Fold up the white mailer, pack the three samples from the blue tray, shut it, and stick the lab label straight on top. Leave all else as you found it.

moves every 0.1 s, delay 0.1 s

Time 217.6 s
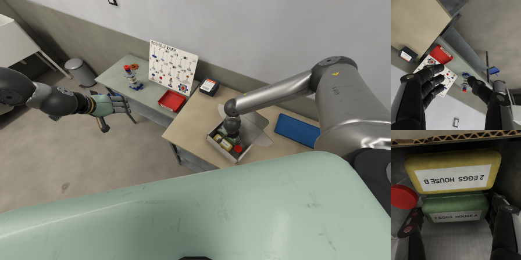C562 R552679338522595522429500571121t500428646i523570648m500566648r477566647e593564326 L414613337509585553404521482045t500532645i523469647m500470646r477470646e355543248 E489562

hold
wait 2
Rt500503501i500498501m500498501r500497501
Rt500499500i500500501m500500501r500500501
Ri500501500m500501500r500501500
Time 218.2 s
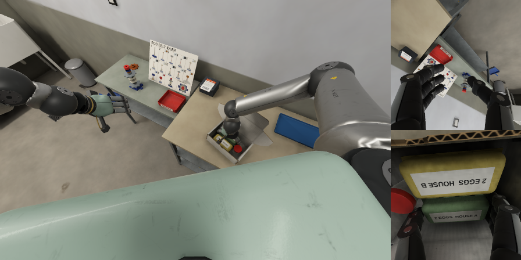C562 R552680338522595522429500571122t500427646i523571648m500567648r477567648e594565326 L414613337509585553404521482045t500532645i523469647m500470646r477470646e355543248 E489562

hold
R500492499t500500501i500500499m500501500r500501500
R500478498t500499500
R499467496t500500499m500502500r500502500
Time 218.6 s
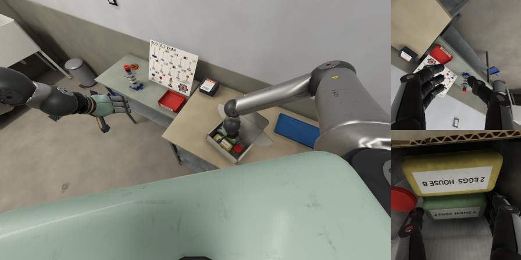C562 R552677338522595522429500571125t500425646i523571647m500568648r477568647e594564326 L414613337509585553404521482045t500532645i523469647m500470646r477470646e355543248 E489562

R497464492i500502500m500504500r500505500
R495463488m500504499r500505499e495476506
R492462485t500499500i500501500m500503499e486466511
R493470487m500502499e484469510
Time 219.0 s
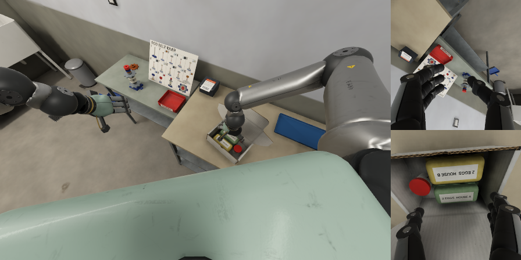C562 R550662335521595522429499571126t500426645i523574647m500572647r477573647e595556327 L414613337509585553404521482045t500532645i523469647m500470646r477470646e355543249 E489562

R497486493t500499500
hold
Ri500501500
hold
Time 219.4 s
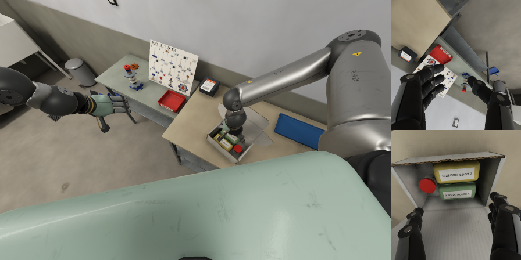C562 R548656332522595522430500571126t500425645i523573647m500573647r477574647e592548329 L415614337509585553404521482045t500532645i523469647m500470646r477470646e355543249 E489562

hold
R485488508497487498500t500501500i500498500m500498500r500498500e484484507 L506504513498510501500i500501500
R469477518494475496500t500505500i500494500m500495500r500495500e470470511 L512509526495520503500
R461474524493471495500t500508500i500492500m500492500r500492500e465471511 L511512532494524503500
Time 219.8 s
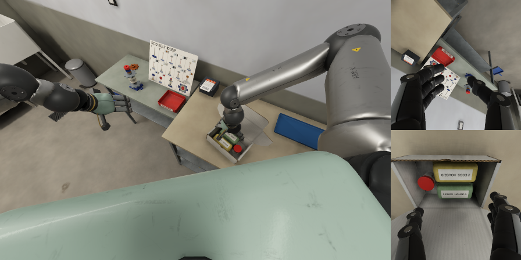C562 R543653335521595522421503561126t500426645i523573647m500572647r477572647e588546331 L416615341513586550402520491045t500532645i523469647m500470646r477470646e355543251 E489562

R462477523493470495500t500510500i500490500m500490500r500490500 L508512531495524503500
R464482520494471496500t500510500i500490500m500490500r500490500 L505510527496524502500
R464489517494470496500t500508499i500490499m500490499r500490499 L502511522497525502500
R464495516494470497500t500507499i500491499m500489499r500489499 L498509520498525502500
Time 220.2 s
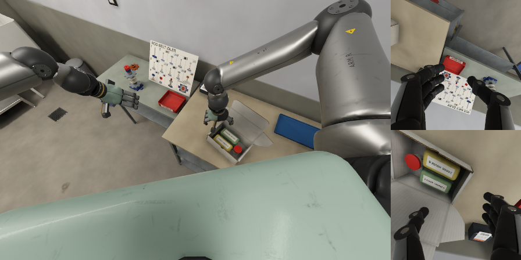C562 R525645345518596520402515515102t500438645i523558647m500558647r477558647e573536334 L420622354527590533406517529045t500532645i523470647m500470646r477470646e362544267 E489562

R463501516494470497500t500506500i500490500m500489500r500489500e470497504 L496508518499523502500
R464505515495470497500t500507500i500490500m500489500r500489500 L497504511500514501500
R467505514495472498500t500508500i500489500m500489500r500489500
R480502508497483499500t500509500i500489500m500489500r500489500
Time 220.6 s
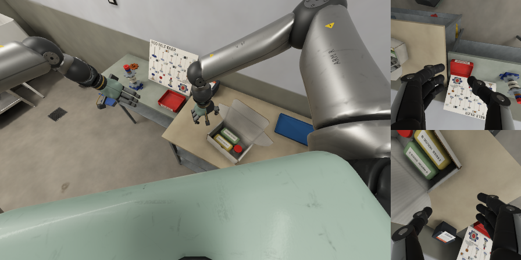C562 R509645352513597518406518470082t500445645i523546647m500545646r477545646e560534335 L418623359532591526415517549045t500532645i523470647m500470646r477470646e366543273 E489562

R495500501t500509500i500489500m500488500r500488500
Rt500509500i500488500m500488500r500488500 L502499498
Rt500510500i500494500m500495500r500495500
Rt500510500i500495500m500496500r500495500
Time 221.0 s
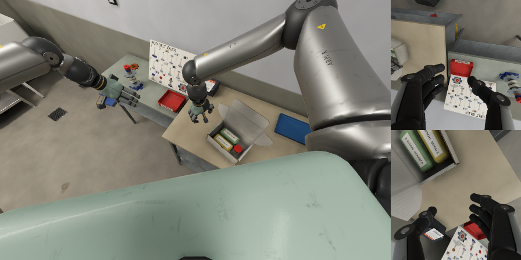C562 R508645353513597518408519465062t500453645i523535647m500533646r477533646e558535336 L418623359532591526414516549045t500532645i523470647m500470646r477470646e366543273 E489562

Rt500510500i500496500
R500500499t500510499m500498500r500498500 L501499499
Rt500502499m500498500r500498500 L502499498
Rt500505499i500496499m500496500r500497500
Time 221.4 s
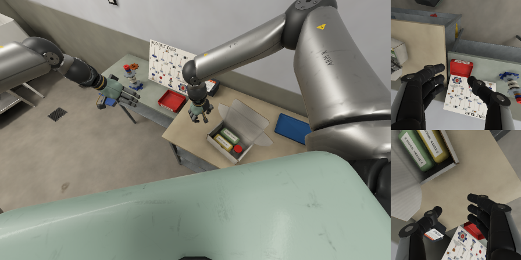C562 R507646353513597518408519465049t500464645i523531647m500531646r477530646e559535336 L418624359532591526414516549045t500532645i523470647m500470646r477470646e366543273 E489562

Rt500502500i500499500m500499500r500500501
Ri500499500r500499500
Rt500505500i500498500m500498500r500498500
Rt500502500i500501500m500501500r500501500 B499501498
B498503492
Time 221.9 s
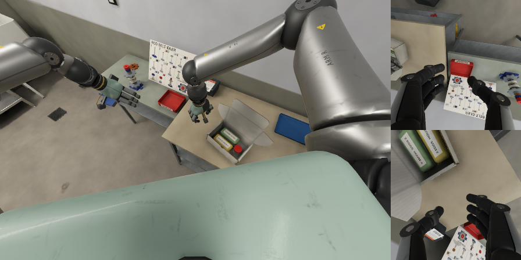C562 R507646353513597518408519465043t500468645i523528647m500528646r477528647e558535336 L418624359532591526414516549045t500532645i523470647m500470646r477470646e366543273 E489562

B498506483
B497510474
B496513466
B495516458
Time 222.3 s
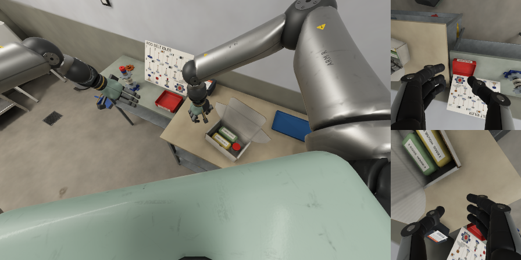C562 R507646353513597518408519465044t500468645i523530647m500530646r477530647e558535336 L418623359532591526414516549045t500532645i523470647m500470646r477470646e365543273 E489562

B494519450
B493522443
B493525436
B492526432
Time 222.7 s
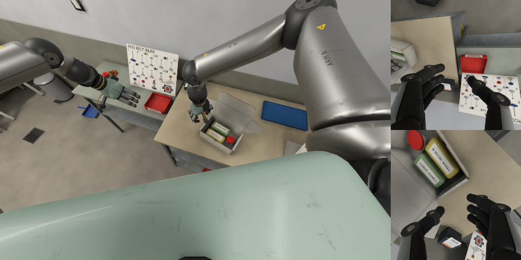C562 R507646353513597518408519465044t500468645i523530647m500530646r477530647e558535336 L418624359532591526414516549045t500532645i523470647m500470646r477470646e365543273 E489562

B492528427
B492529424
B492531420
B491531419
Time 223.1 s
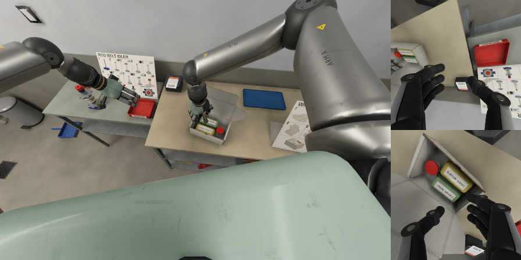C562 R507646353513597518408519465044t500468645i523530647m500530646r477530647e558535336 L418623359532591526414516549045t500532645i523470647m500470646r477470646e365543273 E489562

B491531419
B491531419
B492530421
B492530422
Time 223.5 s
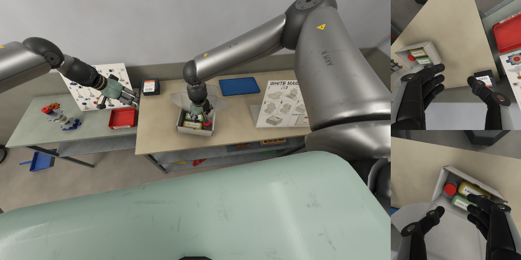C562 R507646353513597518408519465044t500468645i523530647m500530646r477530647e560535334 L418624359532591526414516549045t500532645i523470647m500470646r477470646e366543277 E489562

B492529425
B492526431
B493525435
B494522442
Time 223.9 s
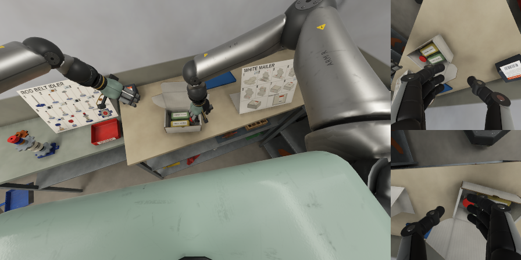C562 R507646353513597518408519465044t500468645i523530647m500530646r477530647e559535336 L418624359532591526414516549045t500532645i523470647m500470646r477470646e366543273 E489562

B494519449
B494516457
B495514464
B497511472
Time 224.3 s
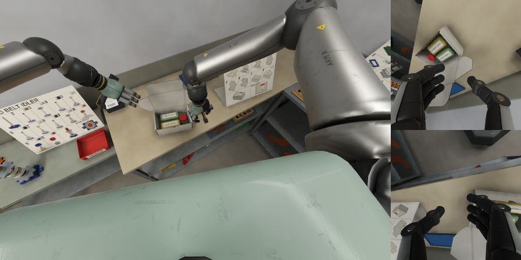C562 R507646353513597518408519465044t500468645i523530647m500530646r477530647e559535336 L418624359532591526414516549045t500532645i523470647m500470646r477470646e366543273 E489562

B498507481
B499503491
hold
hold
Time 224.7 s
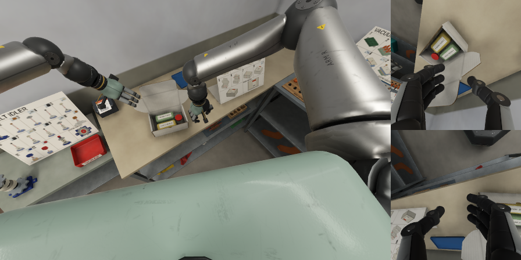C562 R508646353513597518408519465044t500468645i523530647m500530646r477530647e559535336 L419624359532591526414516549045t500532645i523470647m500470646r477470646e366543273 E489562

hold
hold
hold
R497483508497488500500 L493511508501510503500
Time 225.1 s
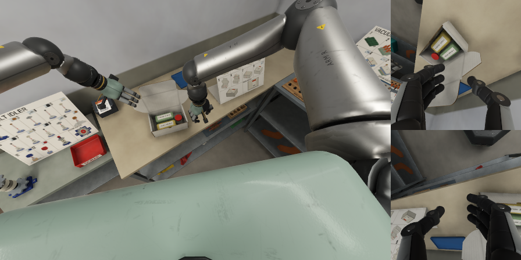C562 R507646353513597518408519465044t500468645i523530647m500530646r477530647e558535336 L418624359532591526414516549045t500532645i523470647m500470646r477470646e365543273 E489562

R493467517495475500500 L487522516501521506500
R492463521494471501500 L493520516501525507500
R494467520494471501500 L500512511501525508500
R495472519495470501500e503481495 L499504509501524509500
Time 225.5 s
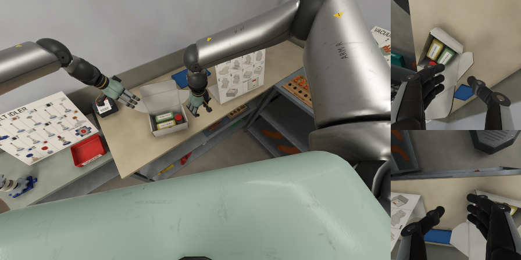C562 R504633360507599514425514435044t500468645i523530647m500530646r477530647e562525334 L415631365532593517431510572045t500532645i523470647m500470646r477470646e373543283 E489562

R495478518495470502500e499485496 L494498509500524509500
R493485520496471502500 L489496508499524510500
R491491523496470503500 L487495507499522509500
R486499527495471504500 L491496504499513506500
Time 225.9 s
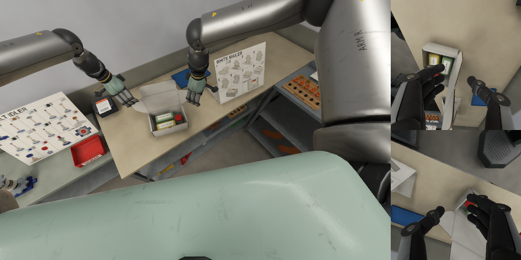C562 R501625368499600509456508411044t500468645i523530647m500530646r477530647e562521333 L412631368524597508457504590045t500532645i523470647m500470646r477470646e381539292 E489562

R482505531495471505500
R479509534496471506500
R479510537497471507500
R483510535497475507500
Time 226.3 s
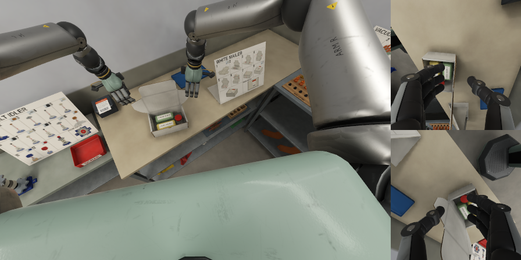C562 R493627381490599499498499400044t500468645i523530647m500530646r477530647e551525333 L409631369520598504468503595045t500532645i523470647m500470646r477470646e385537294 E489562

R487509532498479507500
R489507527499482506500 L502499498
R494502515500490504500
R499499503501497502500
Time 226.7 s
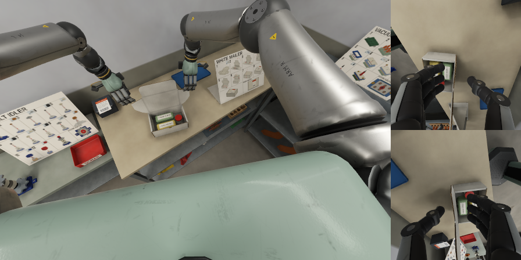C562 R487631396482598490531496405044t500468645i523530647m500530646r477530647e533537333 L409631369520598504468503595045t500532645i523470647m500470646r477470646e385537294 E489562

hold
hold
hold
hold
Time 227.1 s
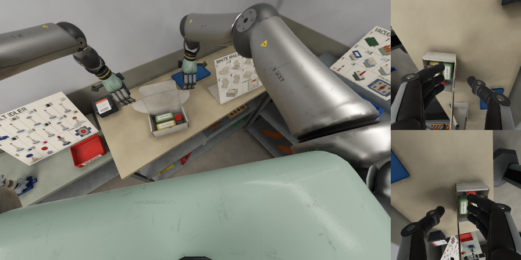C562 R486631397481598490534497406044t500468645i523530647m500530646r477530647e532538333 L409631369520598504468503595045t500532645i523470647m500470646r477470646e385537294 E489562

hold
hold
R503499497
L502498498
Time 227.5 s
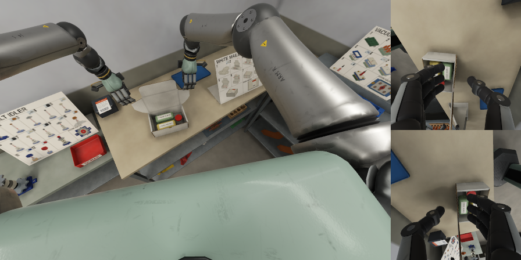C562 R486631397481598490534497406044t500468645i523530647m500530646r477530647e532538333 L409631369520598504468503595045t500532645i523470647m500470646r477470646e385537294 E489562

hold
hold
R502502497r500499500 L502502499t500499500i500501500
R500517495501501500500t500503500i500496500m500496500r500496500e495519500 L508517499501501500500t500496500i500504500m500503500r500504500
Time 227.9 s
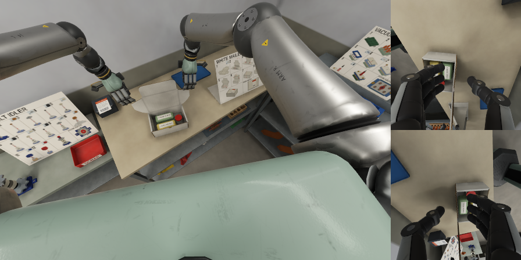C562 R486631397481598490534497406044t500468645i523530647m500530646r477530647e533538333 L409631369520598504468503595045t500532645i523470647m500470646r477470646e385537294 E489562

R499531493t500505500i500495500m500495500r500494500e493529500 L514533499t500495500i500505500m500504500r500505500
R498535492i500495500e490532498 L513536499t500495500i500505500m500504500
R497526495t500505500i500495500m500495500r500494500 L508527501t500495500i500505500m500504500r500505500
R499515496t500505500i500495500m500495500r500494500 L504514499t500495500i500505500m500504500r500505500
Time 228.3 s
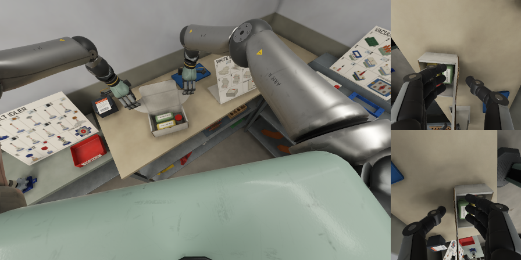C562 R485642395481598491533498406036t500472645i523526647m500526646r477525647e531546333 L413642369520598504469502595037t500528645i523474647m500473646r477474646e387543296 E489562

R501504496501502500500i500495500m500495500r500494500 L503504497500498500500t500495500i500505500m500504500r500505500
R503499492501512499500t500504500i500495500m500495500r500494500 L503498494500489500500t500495500i500505500m500504500r500505500
R503498488500522499500t500504500i500495500m500495500r500494500 L506498491500479500500t500495500i500505500m500504500r500505500
R503498487500525500500t500504500i500495500m500495500r500494500 L507498490500475500500t500495500i500505500m500504500r500505500
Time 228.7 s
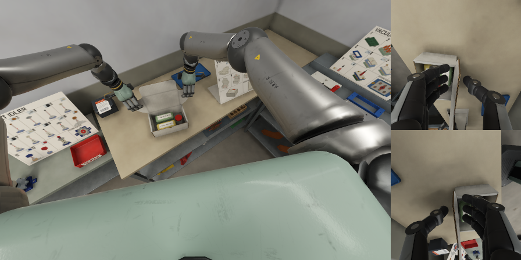C562 R485647394481598493526498403026t500476645i523520647m500520646r477519647e533548333 L415646369520598506462502593028t500523645i523480647m500477646r477479646e386546296 E489562

R503498488500526500500t500504500i500495500m500495500r500494500 L507499490500474500500t500495500i500505500m500504500r500505500e490503493
R502498489500526500500t500504500i500495500m500495500r500494500 L507499491500475501500t500500499i500505500m500504500r500505500
R500498489500526500500t500504500i500495500m500495500r500494500 L508499492500475501500t500501500i500505500m500504500r500505500
R498499488500526499500t500499500i500495500m500495500r500499499 L509499492499474500500i500506500m500504500r500505500
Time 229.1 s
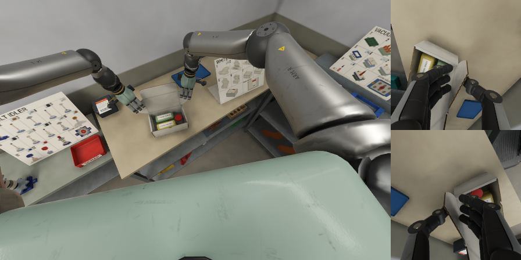C562 R485646390480598501487498401016t500480645i523514647m500514647r477512647e545547336 L417646365515598513430501572019t500519645i523486647m500482646r477485646e380547291 E489562

R497499488500525499500i500495500m500495500r500499499 L510499493499474500500i500506500m500504500r500505500
R496499489500525500500i500495500m500495500 L511499494500475500500i500506500m500504501r500500499
R495499490500526500500i500495500m500495500 L512499495500474500500i500505499m500504500r500499499
R494499490500526500500i500499500m500500499 L512499496500474500500i500504500m500505500r500499500
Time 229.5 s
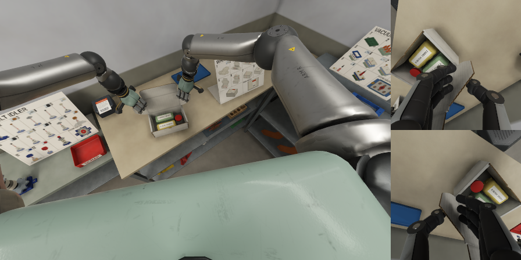C562 R484646386483598508450499413015t500477646i523509647m500509647r477512647e550549336 L420646363508598517408501540019t500523646i523492647m500486647r477489647e379550290 E489562

R492498490500526500500t500511496i500497498m500497498r500495498 L513499497500475500500m500506500
R491498491500526500500t500519493i500494496m500494497r500491496 L514499498500475500500r500499500e514502513
R491499492500526500500t500524490i500491495m500491496r500488495e483502499 L513499499499474500500m500505500
R491499493500526500500t500520492i500493497e482503498 L513499500499474500500t500489496i500504498m500503498r500503499
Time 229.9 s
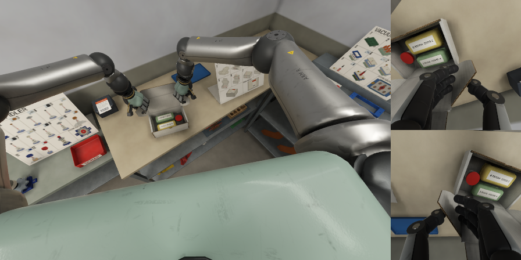C562 R481646383489598514421499439007t500480644i523504645m500505645r477510646e549552336 L424646362501598519400500502014t500524646i523496647m500492647r477488646e382552292 E489562

R490498494501526500500t500514494m500494497r500489496 L513499501500475500500t500481493i500508496m500506496r500508497
R491499494501525500500i500496499m500492497 L512500501501476501500t500476490i500511495m500508496r500511496
R493500493503521501500i500494498r500493498 L511500499503479501500i500508496m500506497e515501511
R498503489509512503500t500514495r500494498 L509503493509488503500i500506497m500507497r500509497e503501502
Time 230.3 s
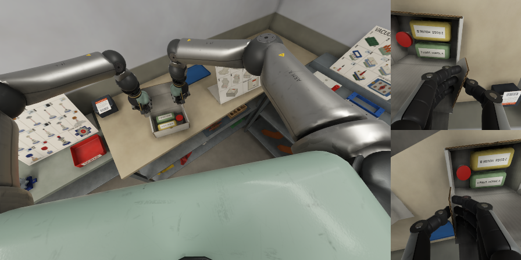C562 R477646381495598518404500473000t500486643i523501643m500502644r477504644e543553335 L428646363493598518406500465000t500514643i523502644m500497644r477492645e388553297 E489562

R503506484514503505500t500514494i500494497m500492496 L508505487514497505500i500507497e492504494
R505509481516499506500t500515494 L507508483517501505500r500507498e489509490
R505510482517498506500i500493497m500492496 L506510483517501506500
R505512483518499506500 L505511484517501506500t500484493
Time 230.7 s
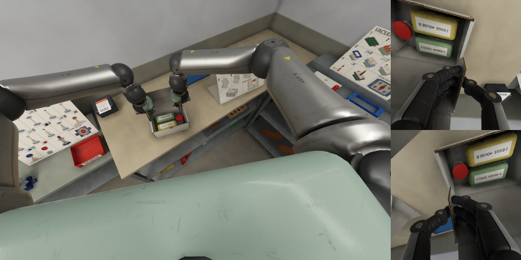C562 R478649376491592539401497483000t500486643i523500643m500502644r477503645e553558336 L431649358484591538410503456000t500514643i523503644m500498644r477494645e384556294 E489562

R504513484518499507500 L505513485518500506500
R504515485518499507500 L505515486518500506500
R504516486518500506500e507515497 L505516487518500506500
R503516487517500506500e499509498 L504516489518500506500
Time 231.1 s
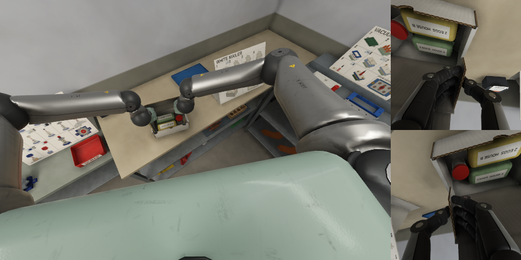C562 R479653371483579560402494481000t500486643i523500644m500501644r477503645e559563335 L432653354478578558410506457000t500514643i523503644m500498644r477494645e383562293 E489562

R503516488516500505500e493503501 L503516490517500506500
R502510492511500503500i500492496m500491496r500495498e492501501 L501510494510500504500
R501504497e495499501
Re498500500 L499501499i500508495m500507497
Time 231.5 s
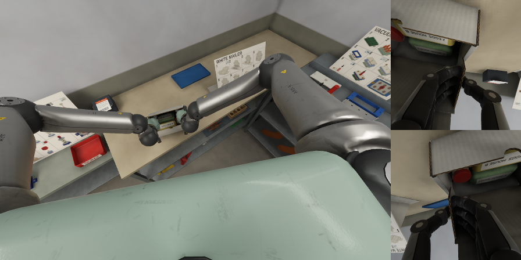C562 R480659368479562575402491480000t500486643i523500644m500502644r477503645e558565335 L434658350473562574409509459000t500514643i523502645m500498644r477494645e387566294 E489562

L499501499500500500500
Ri500491495m500490495
R500500499 L500500500
hold
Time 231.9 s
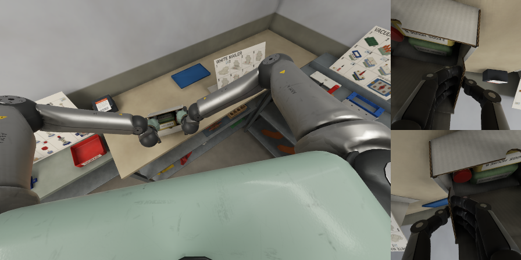C562 R480659368479562576402491480000t500486643i523499644m500501644r477504645e557565335 L434658350473561574409509459000t500514643i523502644m500498644r477494645e387566295 E489562

hold
Lt500489495i500507497m500506498r500505498
L500500499t500496498i500502499m500502499r500502499
Lt500501500i500499500m500499500r500499500
hold
Lt500501500i500499500m500499500r500499500
Li500499500m500499500r500499500
Rt500515494i500490494r500496498 Lt500503500i500497500m500497500r500496500
Lt500508500i500490500m500490500r500489500
